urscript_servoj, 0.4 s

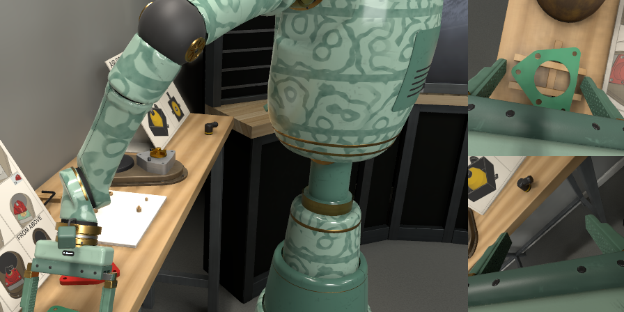R joints -27 65 -25 119 -16 -23 -75, 324 -306 954, 73 29 -62, 4 -92 -39, 110. L joints -2 82 -58 77 66 -52 -28, 126 705 884, -21 46 -86, 91 41 0, 110. Torso joints 502. Base. Camera -426 1113 1422, 50 -79 -37, -84 -55 4
servoj([-0.4687, 1.1277, -0.4345, 2.0765, -0.2722, -0.3962, -1.3049]) # right
rq_move(0) # right
servoj([-0.0339, 1.4343, -1.0163, 1.3420, 1.1545, -0.9047, -0.4867]) # left
rq_move(0) # left
set_torso([0.502])
set_base([0.000, 0.000, 0.0000])

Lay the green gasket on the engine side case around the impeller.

servoj([-0.0393, 1.4642, -1.0168, 1.3759, 1.1616, -0.9100, -0.4665]) # left
rq_move(37) # left
set_base([0.000, 0.000, 0.0002])
